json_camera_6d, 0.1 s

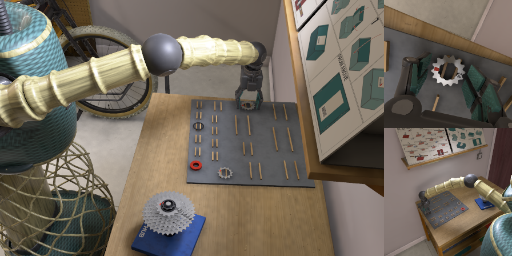R 226 -102 1620, -1 74 67, 100 3 -2, 68. Camera 1044, 1 -74 -67
{"arm": {"position": [0.226, -0.102, 1.620], "rotation": [0.030, -0.672, 0.740, 0.999, 0.028, -0.016], "gripper": 0.068}}

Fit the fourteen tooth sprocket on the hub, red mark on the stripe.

{"arm": {"position": [0.227, -0.101, 1.620], "rotation": [0.022, -0.672, 0.740, 1.000, 0.022, -0.009], "gripper": 0.051}}
